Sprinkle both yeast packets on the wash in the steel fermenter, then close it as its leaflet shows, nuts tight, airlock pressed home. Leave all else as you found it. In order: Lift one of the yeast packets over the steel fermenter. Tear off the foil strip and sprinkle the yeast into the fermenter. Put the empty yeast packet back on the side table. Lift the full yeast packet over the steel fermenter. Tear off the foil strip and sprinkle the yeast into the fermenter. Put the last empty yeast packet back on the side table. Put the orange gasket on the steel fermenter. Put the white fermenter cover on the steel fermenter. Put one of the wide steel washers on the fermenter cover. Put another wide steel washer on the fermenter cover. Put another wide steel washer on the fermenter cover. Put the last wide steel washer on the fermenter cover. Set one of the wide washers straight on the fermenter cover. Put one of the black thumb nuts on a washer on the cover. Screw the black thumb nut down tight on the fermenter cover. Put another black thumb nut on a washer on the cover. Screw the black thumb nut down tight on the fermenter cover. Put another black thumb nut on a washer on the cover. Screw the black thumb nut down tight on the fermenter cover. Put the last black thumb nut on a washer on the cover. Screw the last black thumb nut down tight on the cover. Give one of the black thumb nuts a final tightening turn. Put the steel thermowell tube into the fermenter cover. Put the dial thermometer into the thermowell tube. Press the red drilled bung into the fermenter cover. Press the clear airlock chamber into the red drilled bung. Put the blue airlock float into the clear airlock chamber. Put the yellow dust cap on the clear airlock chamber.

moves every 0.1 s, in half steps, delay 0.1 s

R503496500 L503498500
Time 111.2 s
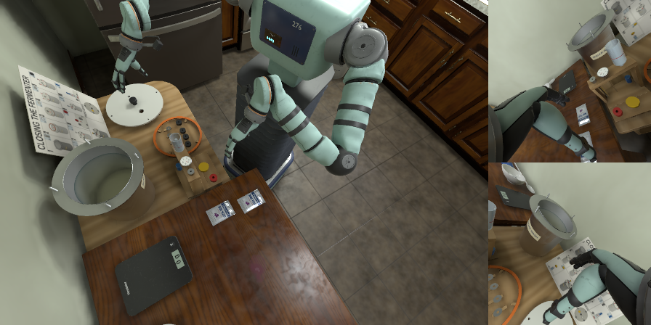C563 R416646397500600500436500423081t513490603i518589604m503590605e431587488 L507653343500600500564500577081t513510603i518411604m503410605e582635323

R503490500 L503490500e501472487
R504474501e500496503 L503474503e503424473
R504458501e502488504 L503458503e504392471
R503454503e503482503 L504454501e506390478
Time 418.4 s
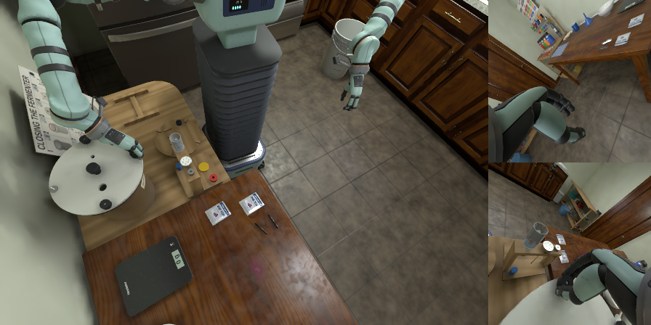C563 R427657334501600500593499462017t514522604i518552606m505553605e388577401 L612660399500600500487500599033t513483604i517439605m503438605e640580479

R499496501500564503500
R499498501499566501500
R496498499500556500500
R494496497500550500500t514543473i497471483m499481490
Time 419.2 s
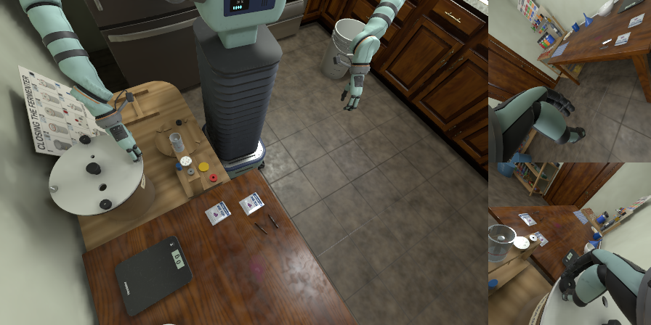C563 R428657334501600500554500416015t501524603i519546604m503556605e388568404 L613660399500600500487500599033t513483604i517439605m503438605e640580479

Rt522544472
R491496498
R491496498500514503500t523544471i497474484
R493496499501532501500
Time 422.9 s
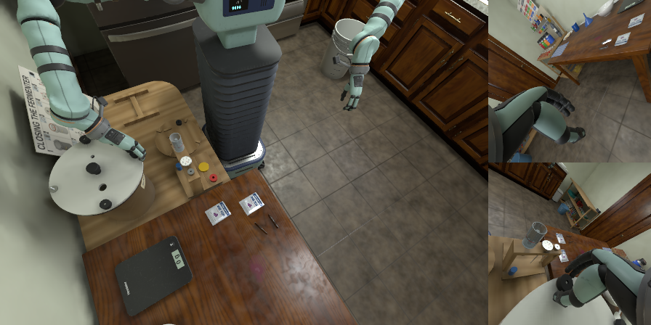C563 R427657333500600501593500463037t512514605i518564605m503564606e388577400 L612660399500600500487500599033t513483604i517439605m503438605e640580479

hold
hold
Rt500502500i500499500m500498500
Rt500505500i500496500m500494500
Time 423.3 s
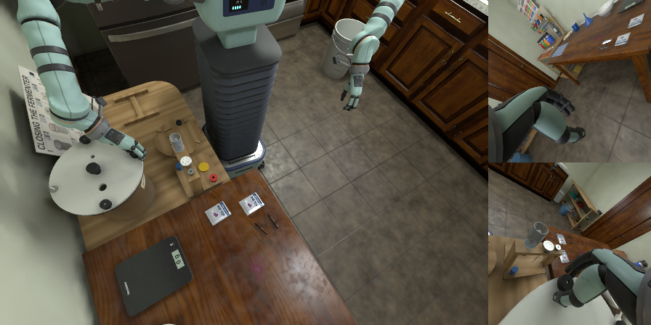C563 R427657334500600501593500463037t512515605i518564605m503564606e388577400 L612660399500600500487500599033t513483604i517439605m503438605e640580479

Ri500496500
Rt500505500i500495500m500494500
Rt500505500i500496500m500494500
Ri500496500m500494500
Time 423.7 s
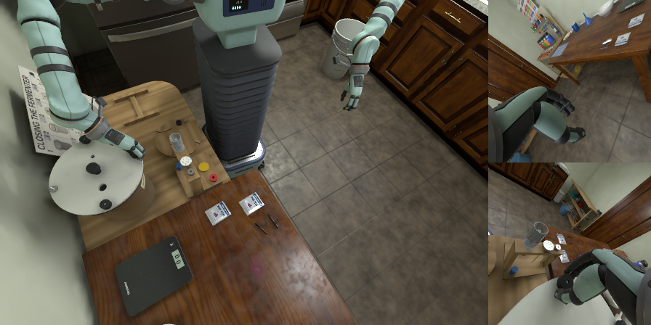C563 R427657334500600501593500463025t513520605i518559605m503556606e388577400 L612660399500600500487500599033t513483604i517439605m503438605e640580479

Rt500500499i500496500m500494500
Ri500496500m500499499
Ri500496500
R500496503t500504499i500498499m500496498
Rt502523493i499487495m500489496
Rt504535485i499479491m501485494
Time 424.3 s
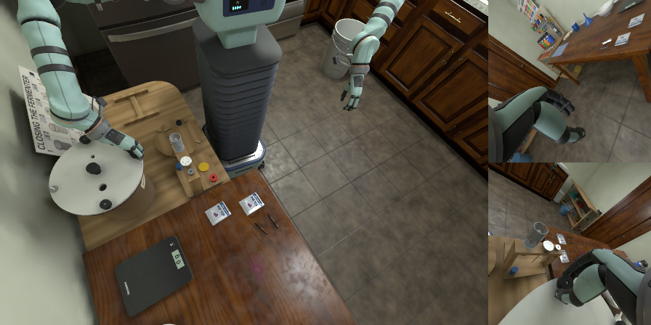C563 R427657334500600501593500463022t513520604i518555605m503554605e388577400 L612660399500600500487500599033t513483604i517439605m503438605e640580479

R500496503500502500500t504534485
R499496501500528500500m501486494
R499496501500562500500
R499496501499568501500t505534484i500479491m500484493
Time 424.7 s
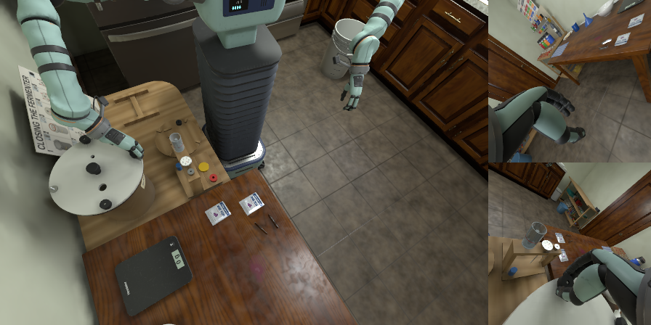C563 R427657334500600501590500455018t512523604i517553604m504554605e388575401 L612660399500600500487500599033t513483604i517439605m503438605e640580479

R496496499499558501500t508538480i500477489m500482492
R494498497500552500500t513541476i500475487m501479490
R493496496499542499500t516543474m502478489
R493496496499522499500t518543474
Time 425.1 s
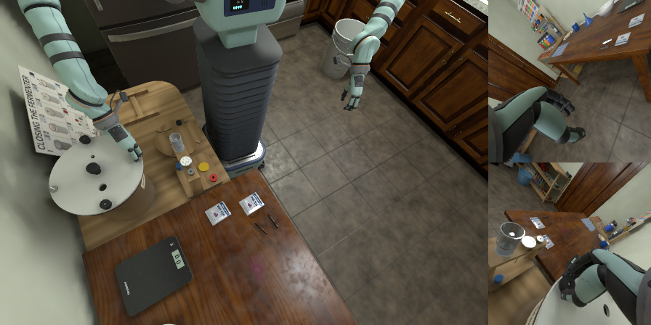C563 R428657334500600501562501421016t503523603i517550604m500555606e388569403 L613660399500600500487500599033t513483604i517439605m503438605e640580479

Rt519543474
hold
Rt520543473
R491496498500510500500
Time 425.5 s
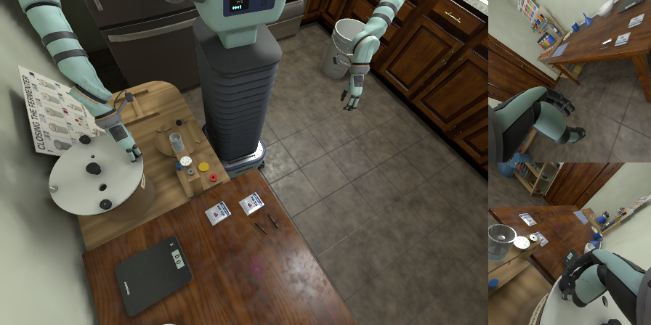C563 R428657334501600501554500416015t502524602i518549603m500554606e388568404 L612660399500600500487500599033t513483604i517439605m503438605e640580479

R490496499501528501500
R491496498501540501500t522543472
R491496498499546501500
R490494499499546501500
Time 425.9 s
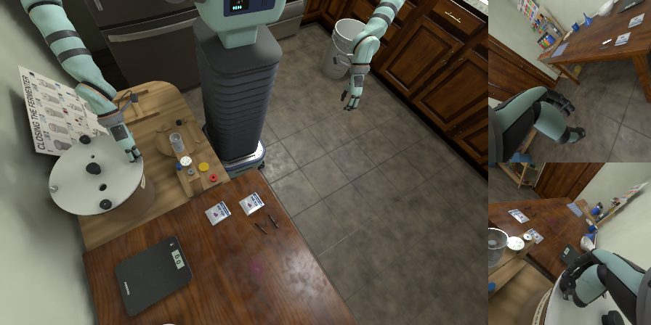C563 R428657334501600501540501409014t500525602i518548603m500555606e388567404 L613660399500600500487500599033t513483604i517439605m503438605e640580479

R490494499499534501500t526542472
R487494499499518501500
Rm504477488
hold
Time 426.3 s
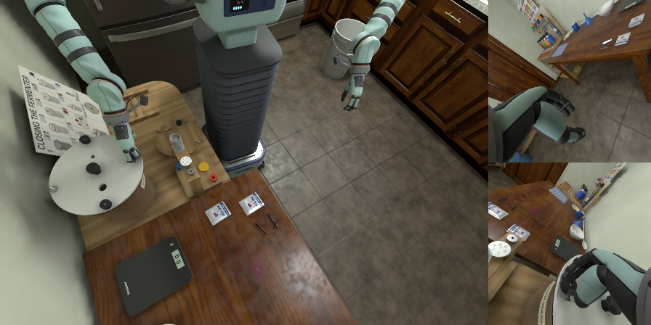C563 R429657334501600500520500402012t497526601i518546603m501555606e388568404 L613660399500600500487500599033t513483604i517439605m503438605e640580479

Rt526541475i498482490m503480490
Rt515520495i499492496m502490496
Rt500499500i500501500m501500500
Rm501501500
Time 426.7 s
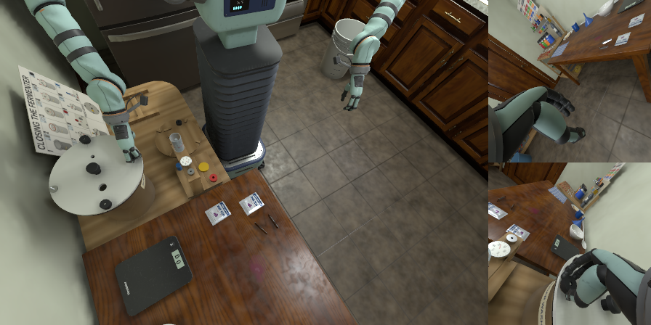C563 R428657334501600500520500402013t496526601i519546603m501557606e388568404 L613660399500600500487500599033t513483604i517439605m503438605e640580479

Rt501498500i499502500m500501500
Rt501497500i499502500m500501500
R489496498t501496500i499503500m500502499
Rt508490502i499513501m501507499
